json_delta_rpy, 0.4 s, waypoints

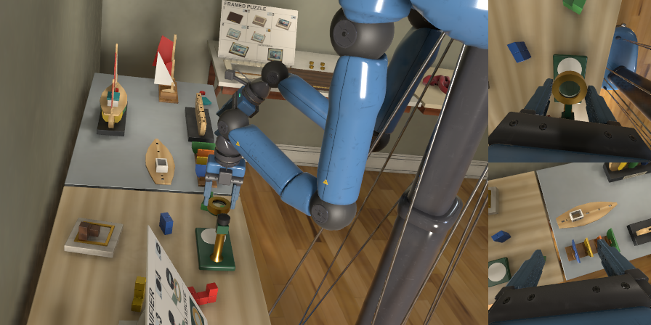R 514 -43 228, 51 23 -83, 58 -80 14, 94. L 343 169 136, 0 0 -100, -81 -58 0, 59. Base. Camera -249 1132 895, 43 -76 -49, -81 -56 17

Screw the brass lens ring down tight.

{"left": {"position": {"x": 0.0, "y": 0.0, "z": -0.3}, "rotation": {"roll": 0.0, "pitch": 0.0, "yaw": -54.2}, "grip": 0.52}, "base": {"forward": 0.0, "left": -0.1, "turn_left": 0.0}}
